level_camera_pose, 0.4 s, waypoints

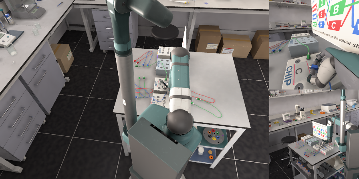R 194 1131 1002, -44 75 50, 75 0 67, 8, tips 18 30 107, 18 61 108, 7 45 63. Base. Camera 1173, -4 76 65, 100 5 0
R548783500456575550575500567008t500500500i500500500m500500500 B500500500

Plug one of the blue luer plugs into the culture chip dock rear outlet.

R549783499456575550575500566005t500504500i500498500m500498507
